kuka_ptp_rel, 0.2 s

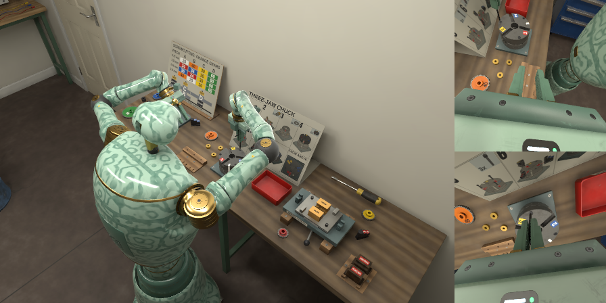R joints 108 7 -90 74 -120 113 35, 533 6 159, 0 0 -100, -9 -100 0, 5. L joints 71 76 -43 121 153 -92 -18, 397 230 231, 0 -71 -70, -100 0 0, 22. Torso joints 271. Base. Camera -298 -771 1212, 49 51 -71, 70 -72 -3

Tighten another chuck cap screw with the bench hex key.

R: PTP_REL {A1 1.61, A2 0.01, A3 -2.31, A4 -0.10, A5 3.84, A6 -2.58, A7 -23.53}
R: GRIP(0.4)
L: PTP_REL {A1 0.01, A2 -0.07, A3 -0.03, A4 -0.07, A5 -0.02, A6 -0.04, A7 0.02}
